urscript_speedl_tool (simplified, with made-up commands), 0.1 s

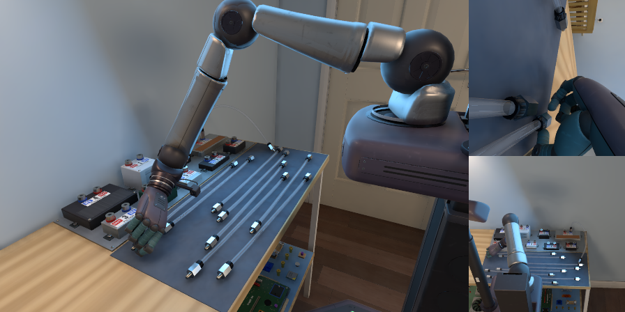R -243 443 503, -66 68 -32, 43 0 -90, 17, tips 17 24 107, 17 69 108, 6 43 74, -10 40 66, -22 39 59. Base. Camera 451, -1 40 91, 100 3 0

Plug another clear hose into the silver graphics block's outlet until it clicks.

speedl(in_tool([0.027, 0.058, -0.035, 0.00, 0.00, 0.00]), a=5)
rq_move(213)
set_thumb([-0.001, 0.012, 0.000])
set_index([0.000, 0.000, 0.000])
set_middle([0.000, 0.000, 0.000])
set_ring([0.000, 0.000, 0.000])
set_little([0.000, 0.000, 0.000])
set_base([0.000, 0.000, 0.00])
